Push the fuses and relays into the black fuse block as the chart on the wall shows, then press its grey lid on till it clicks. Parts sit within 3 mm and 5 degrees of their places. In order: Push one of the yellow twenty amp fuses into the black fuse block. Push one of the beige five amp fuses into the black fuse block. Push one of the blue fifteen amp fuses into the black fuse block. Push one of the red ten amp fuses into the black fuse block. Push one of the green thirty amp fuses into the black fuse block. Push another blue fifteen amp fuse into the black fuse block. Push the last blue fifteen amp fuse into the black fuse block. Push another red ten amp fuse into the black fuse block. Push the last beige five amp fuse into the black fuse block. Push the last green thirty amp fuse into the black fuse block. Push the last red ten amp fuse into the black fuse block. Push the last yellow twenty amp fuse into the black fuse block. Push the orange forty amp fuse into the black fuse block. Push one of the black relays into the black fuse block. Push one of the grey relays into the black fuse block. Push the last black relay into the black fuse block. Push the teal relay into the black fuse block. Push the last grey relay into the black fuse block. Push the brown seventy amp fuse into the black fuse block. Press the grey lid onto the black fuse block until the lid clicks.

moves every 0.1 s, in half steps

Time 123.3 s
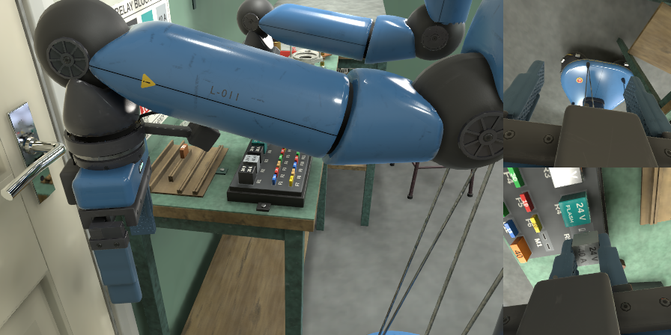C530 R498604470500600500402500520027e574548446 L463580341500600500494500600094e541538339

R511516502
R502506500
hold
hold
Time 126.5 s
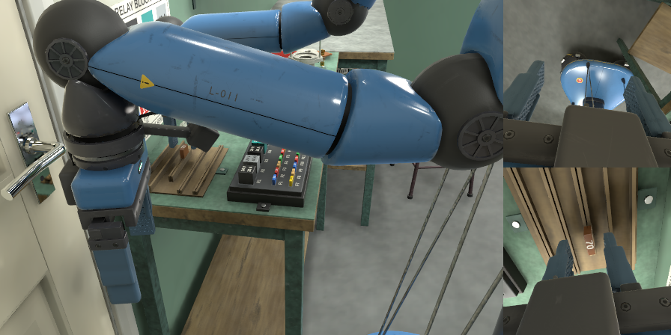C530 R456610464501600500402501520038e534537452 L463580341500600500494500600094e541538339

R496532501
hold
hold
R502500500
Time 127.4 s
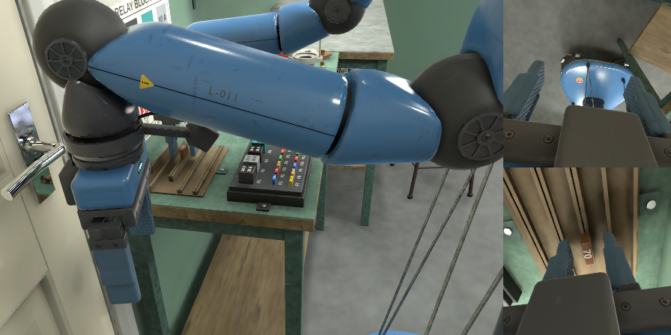C530 R456613464500600500402500521030e533536452 L463580342500600500494500600094e541538339

hold
hold
hold
hold
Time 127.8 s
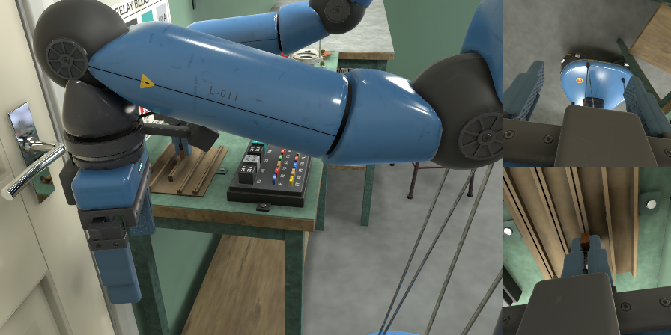C530 R456613464500600500402500521008e533536452 L463580341500600500494500600094e541538339

R500488500
R502468500
R515448501
R535434502
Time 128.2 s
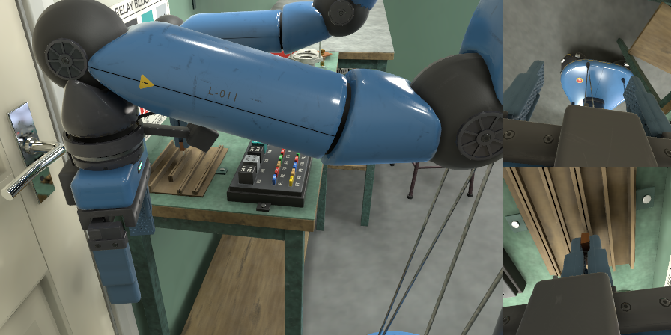C530 R457606464500600500402500521008e536538451 L463580342500600500494500600094e541538339

R558440503
R581462504
R596482507
R600494506
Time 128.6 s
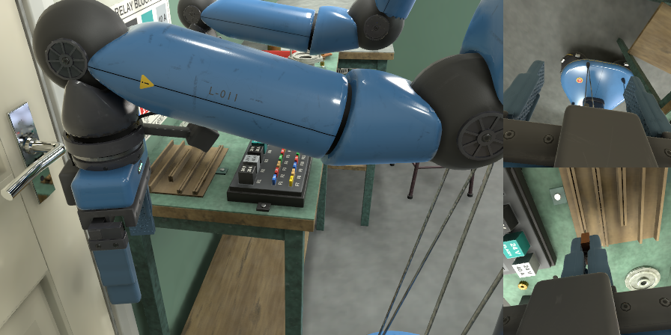C530 R473597465499600500402499521008e552544450 L463580341500600500494500600094e541538339

R600500506
R600502506
R598502506
R598504506
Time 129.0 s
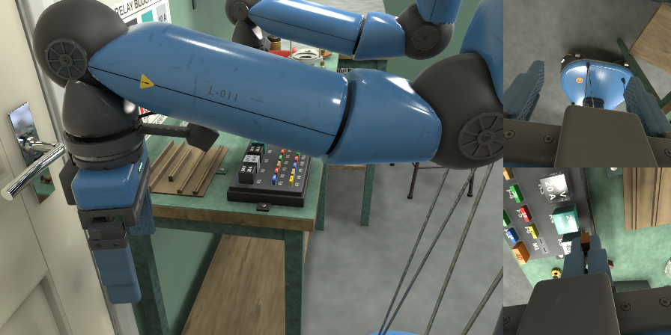C530 R495597466499600500402499520008e572548446 L463580342500600500494500600094e541538339

R589514504
R571526504
R548534503
R523534503
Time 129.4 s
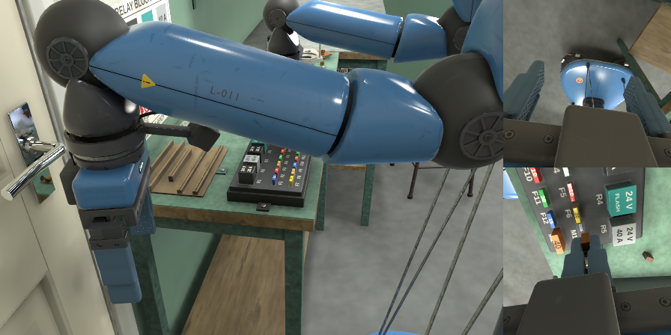C530 R511602467500600500402500521008e587547442 L463580341500600500494500600094e541538339

R506524501
R502510500
hold
hold
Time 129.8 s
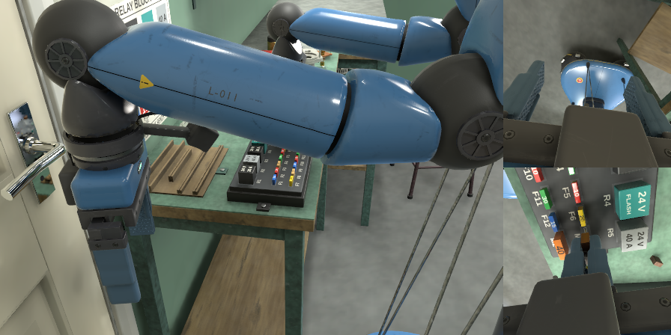C530 R512606467500600500402500521008e588547441 L463580342500600500494500600094e541538339

hold
hold
R500510500
R500522500
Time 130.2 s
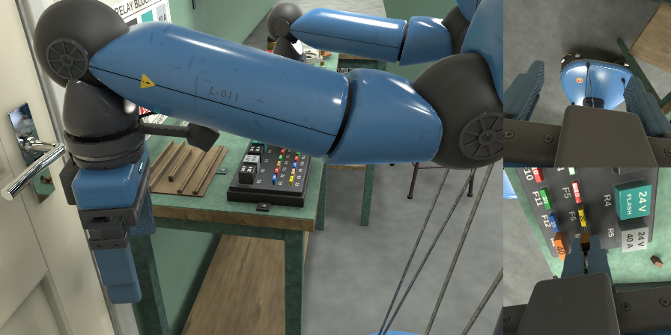C530 R512606467500600500402500521008e588547441 L463580341500600500494500600094e541538339

R500528500
R500530500
R500516500
R500498500
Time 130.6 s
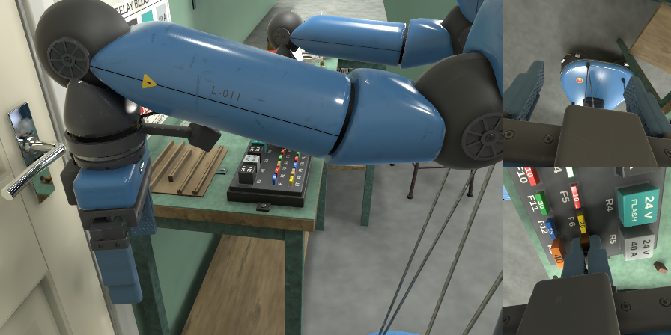C530 R512610467499600500402499520008e587547441 L463580341500600500494500600094e541538339

R500496500
hold
hold
hold
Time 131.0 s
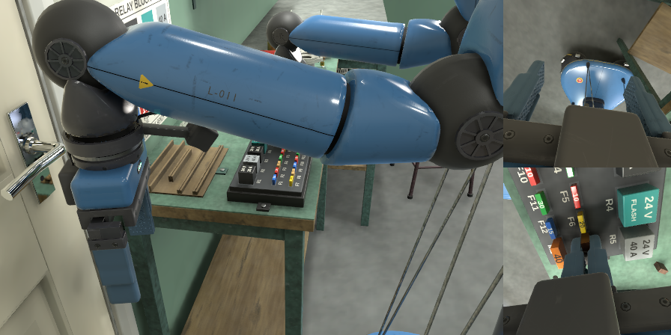C530 R512610467500600500402500520008e587547441 L463580342500600500494500600094e541538339

R500496500500500500512
hold
hold
hold
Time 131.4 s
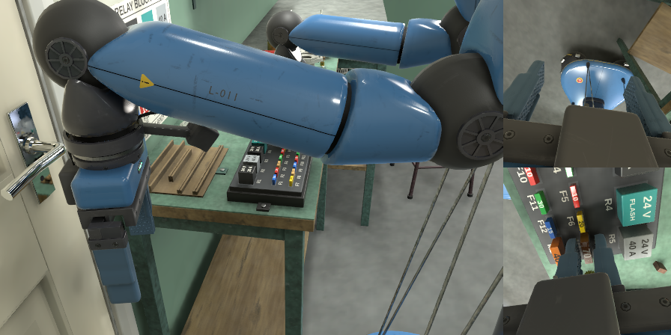C530 R511609467500600500402500520020e587547441 L463580342500600500494500600094e541538339

hold
hold
R500488500
R500468500
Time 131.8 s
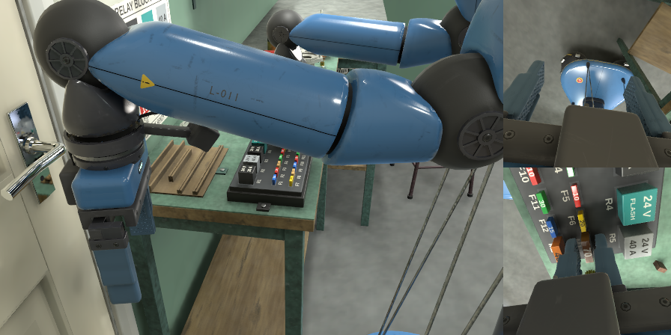C530 R512608467500600500402500520020e587547441 L463580341500600500494500600094e541538339

R499458513500502500500
R497460533500508500500
R496470552500526500500
R495484565500550500500
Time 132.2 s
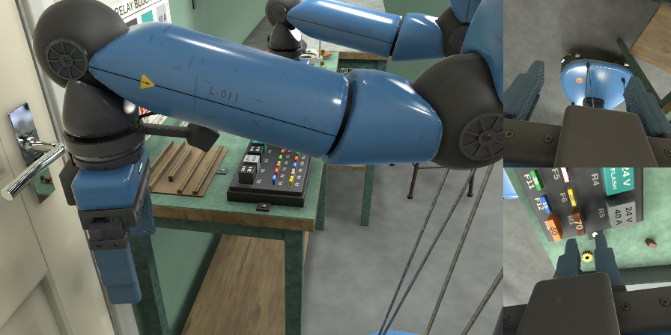C530 R511600474500600500404500529020e584548442 L463580341500600500494500600094e541538339

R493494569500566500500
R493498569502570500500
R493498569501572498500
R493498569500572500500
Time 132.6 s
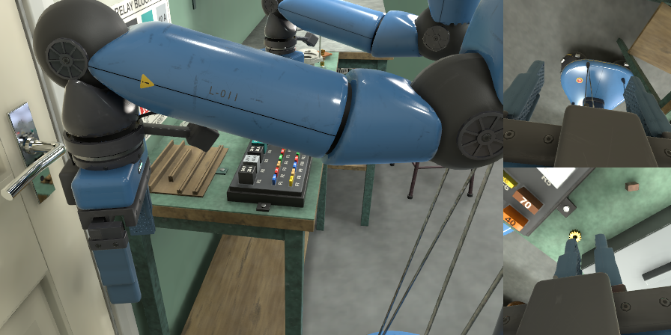C530 R510599489500600500432500574020e576548445 L463580342500600500494500600094e541538339

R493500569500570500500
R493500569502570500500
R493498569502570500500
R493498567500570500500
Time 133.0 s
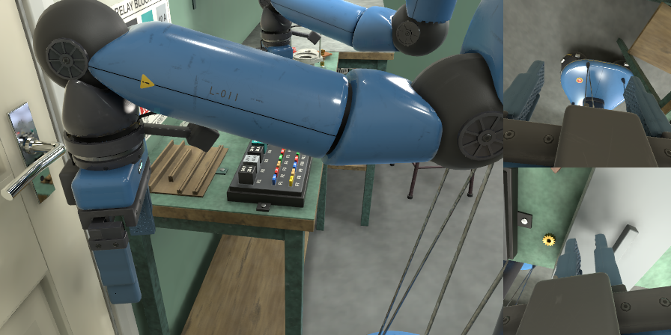C530 R508599504500600500480500598020e568547452 L463580341500600500494500600094e541538339

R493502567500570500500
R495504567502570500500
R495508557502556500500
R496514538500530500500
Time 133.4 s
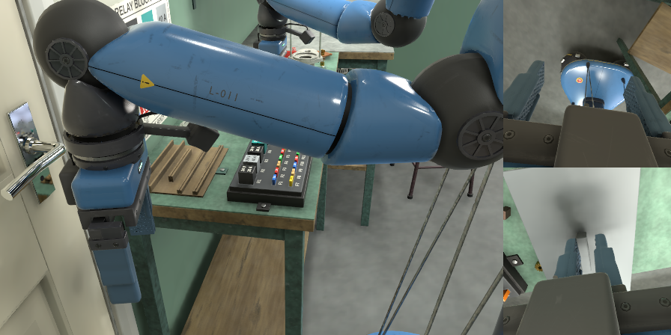C530 R507600519500600500530500596020e562545461 L463580342500600500494500600094e541538339

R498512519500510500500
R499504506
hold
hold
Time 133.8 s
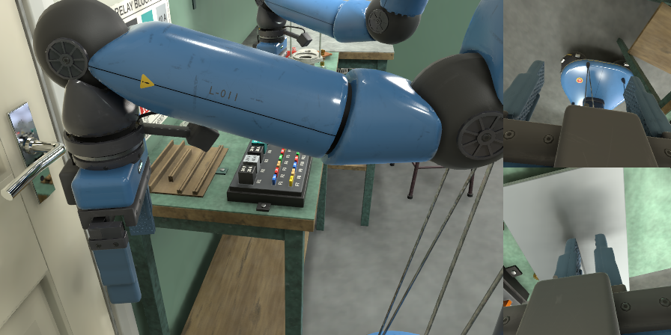C530 R507602521500600500534500594020e561545463 L463580342500600500494500600094e541538339

hold
R513500485500498500518
R524502472
R529510465500498500500
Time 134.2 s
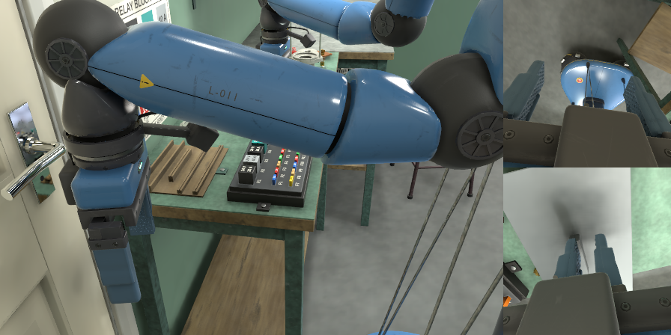C530 R509602518500600500533500594020e563546459 L463580342500600500494500600094e541538339

R529516465
R519524477
R504524493
R500516500
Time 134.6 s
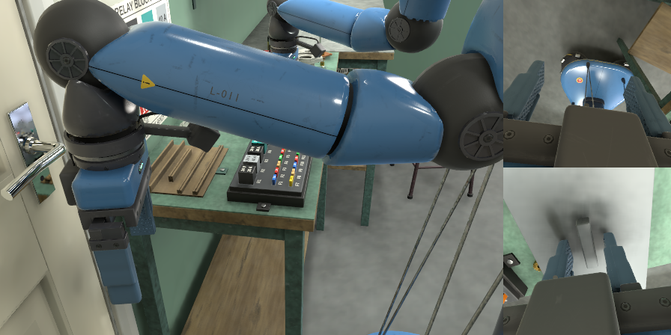C530 R513607513500600500533500595038e568547455 L463580341500600500494500600094e541538339

hold
hold
hold
hold
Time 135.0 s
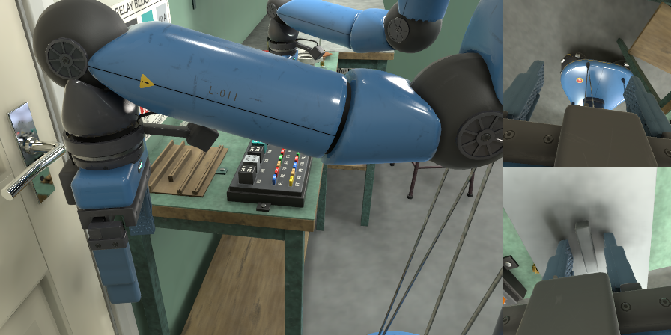C530 R513608513500600500533500595038e568547455 L463580342500600500494500600094e541538339

R500500500
R498500500500500500462
hold
hold
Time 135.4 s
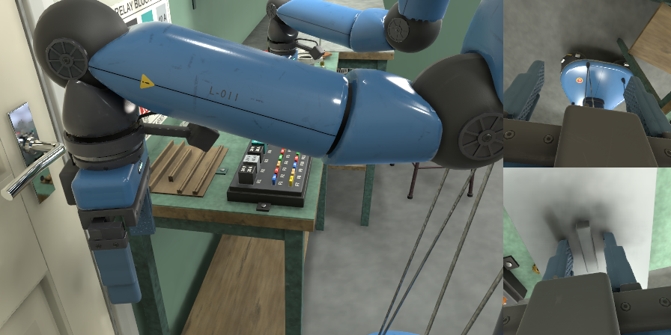C530 R513607513500600500533500595038e567547455 L463580342500600500494500600094e541538339

hold
hold
hold
hold
hold
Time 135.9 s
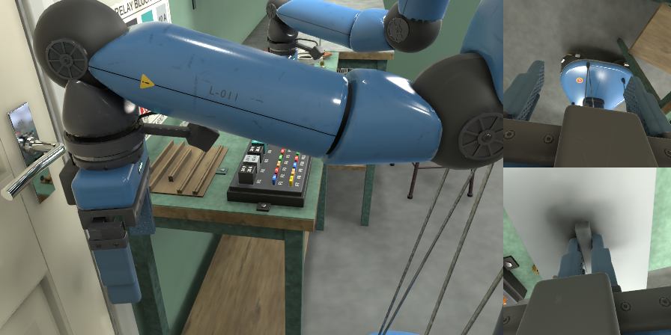C530 R513608513500600500533500595014e567547455 L463580342500600500494500600094e541538339

R502488500
R502466501
R500444498
R499426494
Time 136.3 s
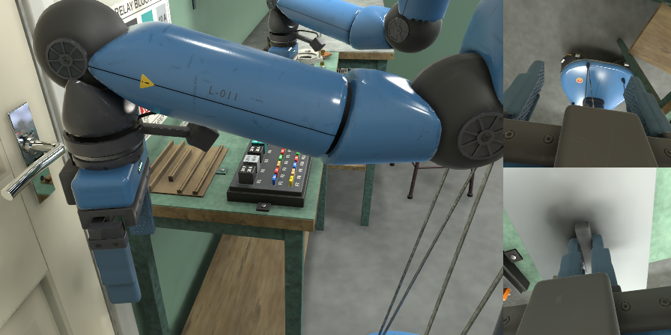C530 R513601513500600500533500595014e568547455 L463580342500600500494500600094e541538339

R497424478500488500500
R494432456500466500500
R493452436500448500500
R491474424500440500500
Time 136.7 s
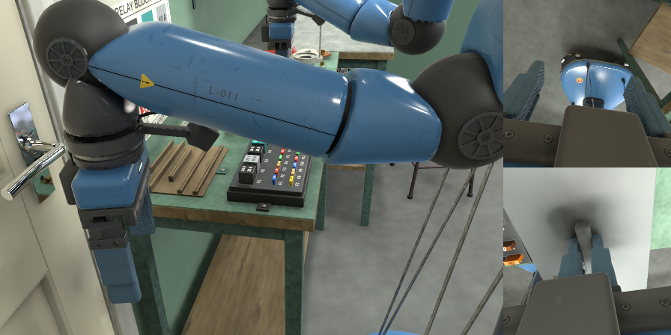C530 R512587504500600500510500600014e569547452 L463580342500600500494500600094e541538339

R489490418500438500500
R491496416498436500500
R491498416498434500500
R489500416500436500500
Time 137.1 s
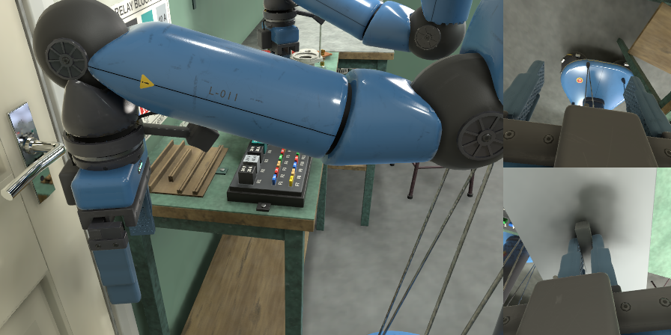C530 R509585486500600500462500592014e575548446 L463580341500600500494500600094e541538339

R488500414500436500500
R488500414498436500500
R489500416498436500500
R489500416498434500500
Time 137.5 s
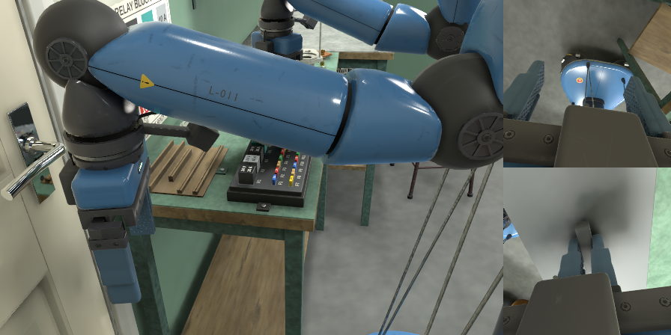C530 R507586467500600501422500563014e580548444 L463580342500600500494500600094e541538339

R489502418498434500500
R491506424498436500500
R492510438500452500500
R495516460500478500500
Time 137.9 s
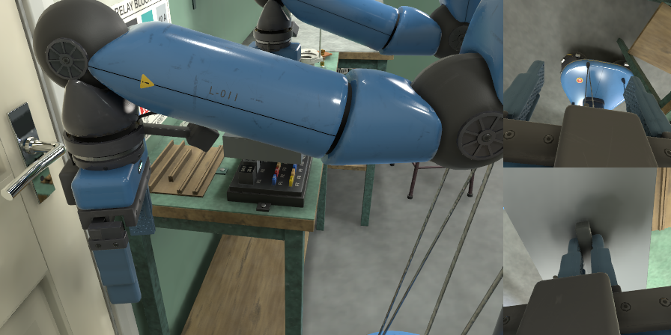C530 R505587451500600501403500523014e582548444 L463580342500600500494500600094e541538339

R497514480
R499506494498500500500
hold
R500500500
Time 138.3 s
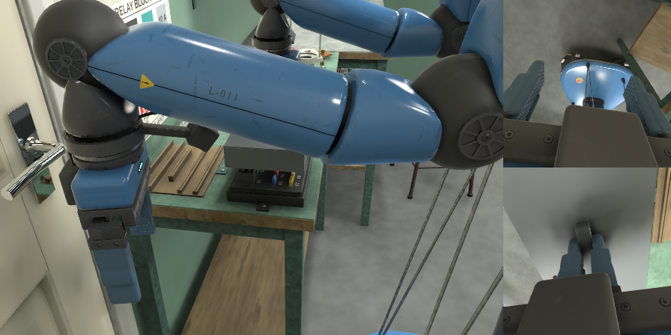C530 R504589449500600500402500520014e582548445 L463580342500600500494500600094e541538339

hold
R500510500
R500530500
R502542500
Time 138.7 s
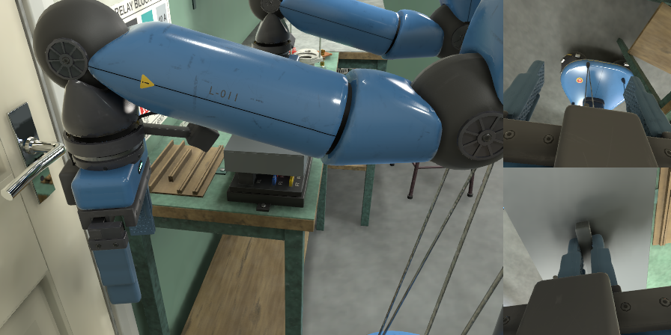C530 R504592449500600500402500520014e583548445 L463580341500600500494500600094e541538339

R502540500
R500536500
R500532500
R500528500
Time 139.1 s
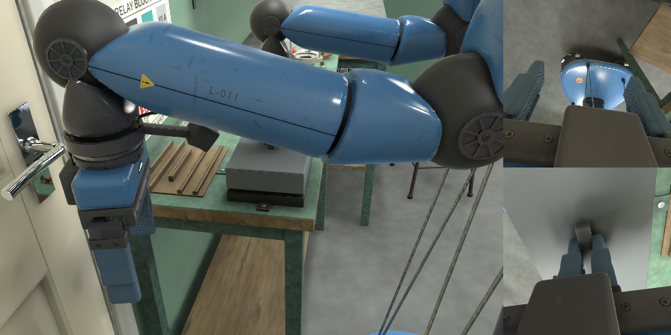C530 R504601449500600500402500520014e584548445 L463580342500600500494500600094e541538339

R500526498
R500518500
R500504502
R500496502
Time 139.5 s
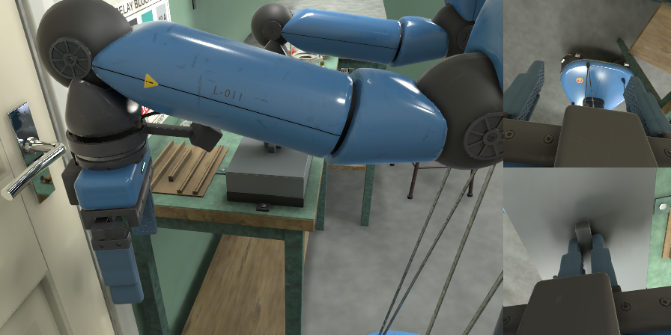C530 R504602448499600500402499520014e584548445 L464580341500600500494500600094e541538339

R500494500
hold
hold
hold
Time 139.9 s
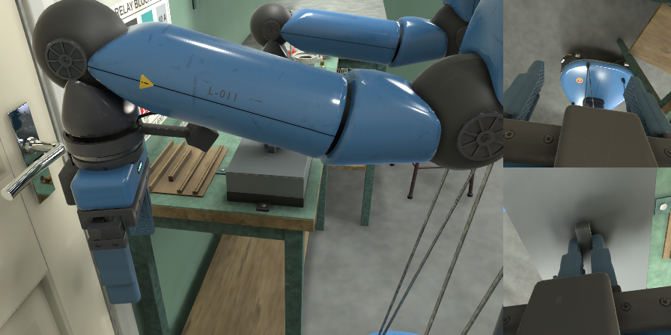C530 R504602448500600500402500520014e584548445 L463580342500600500494500600094e541538339

R502498500
hold
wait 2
R502498500500500500536
hold
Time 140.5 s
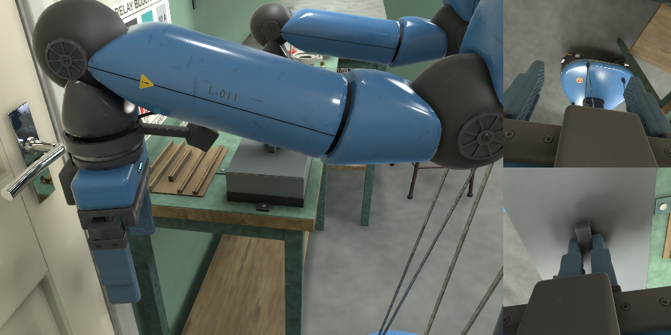C530 R504602448500600500402500520014e584548445 L463580342500600500494500600094e541538339

hold
hold
hold
hold
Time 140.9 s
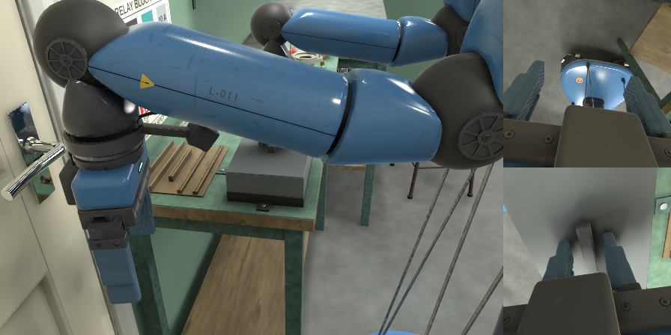C530 R504602448500600500402500520045e584548445 L463580342500600500494500600094e541538339

hold
hold
R500492500
R500470500
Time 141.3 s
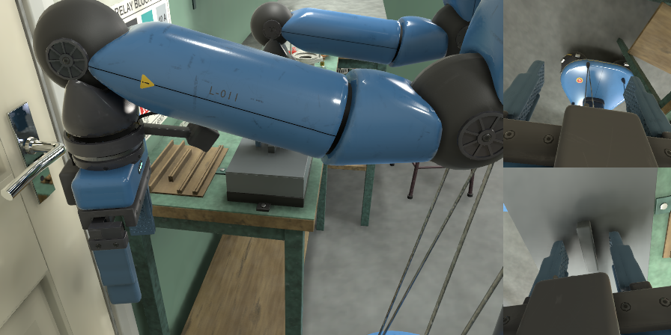C530 R504602448500600500402500520050e584548445 L463580342500600500494500600094e541538339

R502454501
R508452500
R514460497
R518474496
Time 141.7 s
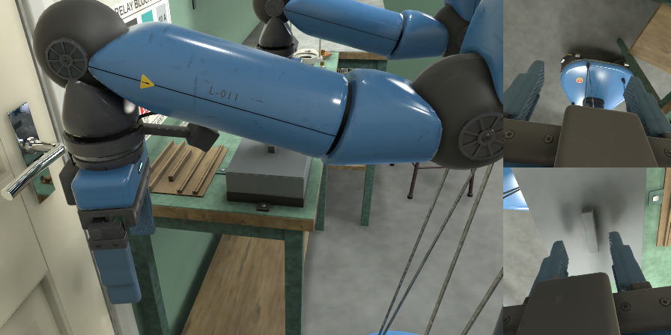C530 R506592448500600500402500520050e585548445 L463580341500600500494500600094e541538339

R516486496
hold
hold
hold
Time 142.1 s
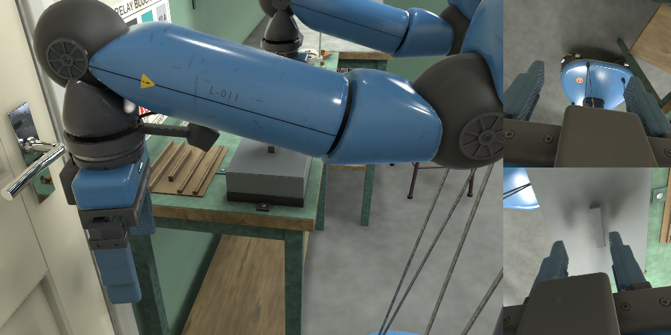C530 R508590448500600500402500520050e586548445 L463580341500600500494500600094e541538339

hold
hold
hold
hold
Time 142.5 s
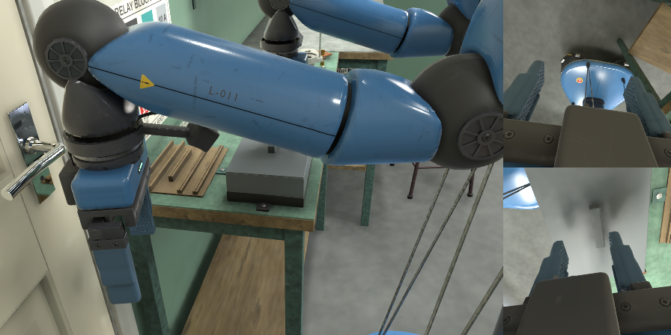C530 R508590448500600500402500520050e586548445 L463580342500600500494500600094e541538339

hold
hold
hold
hold
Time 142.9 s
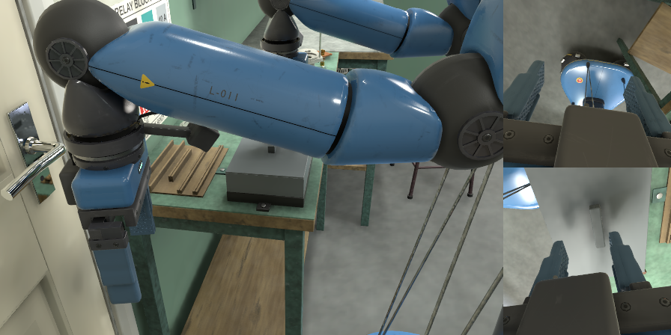C530 R508590448500600500402500520050e586548445 L463580342500600500494500600094e541538339

done
